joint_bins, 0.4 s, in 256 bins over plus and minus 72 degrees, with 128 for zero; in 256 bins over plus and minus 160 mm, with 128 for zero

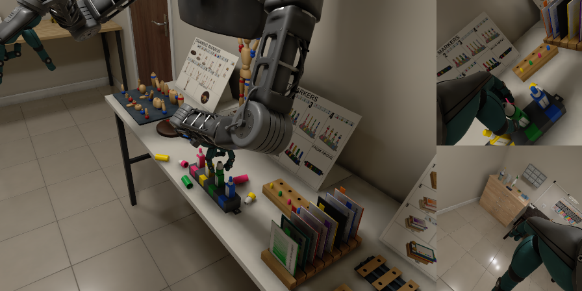R joints 45 36 -42 123 33 -101 52, 511 -141 1303, 0 0 -100, 100 0 0, 96, tips 15 -12 123, 23 106 124, 6 106 125, -10 40 66. L joints 34 18 -108 99 65 -83 -108, 70 49 915, 0 0 -100, 93 -36 0, 34, tips 15 -22 124, 24 -71 125, 6 -72 125, -10 -40 64. Torso joints 632. Base. Camera 683 706 1585, -57 -62 -54, -74 67 1

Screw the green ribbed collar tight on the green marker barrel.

128 128 128 128 128 128 128 255 128 128 128 128 128 128 128 128 128 128 128 128 109 157 149 144 117 169 180 91 128 128 128 128 128 128 128 128 128 128 128 129 128 128 128 128
